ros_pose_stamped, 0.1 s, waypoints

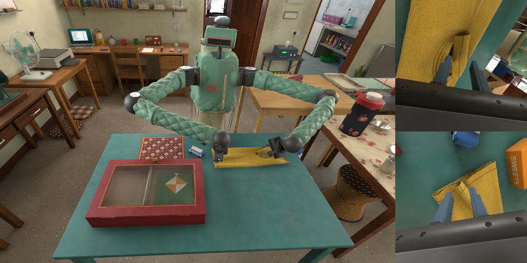R 726 -69 45, -34 6 -94, -93 13 34, 32. L 679 228 49, -59 -21 -78, -73 -26 63, 36. Base. Camera 1438 -239 813, -77 6 -63, 5 100 3
right_pose: {position: {x: 0.7264, y: -0.0692, z: 0.0451}, orientation: {x: 0.644, y: -0.745, z: -0.134, w: 0.112}}
right_gripper: {position: 0.0316}
left_pose: {position: {x: 0.6794, y: 0.2284, z: 0.0490}, orientation: {x: 0.772, y: -0.542, z: -0.191, w: 0.273}}
left_gripper: {position: 0.0356}
base: {forward: 0.0000, left: 0.0000, turn_left: 0.000}

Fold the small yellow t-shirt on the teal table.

right_pose: {position: {x: 0.7223, y: -0.0692, z: 0.0330}, orientation: {x: 0.645, y: -0.744, z: -0.133, w: 0.110}}
left_pose: {position: {x: 0.6726, y: 0.2233, z: 0.0396}, orientation: {x: 0.769, y: -0.546, z: -0.189, w: 0.272}}
base: {forward: 0.0001, left: 0.0005, turn_left: 0.000}
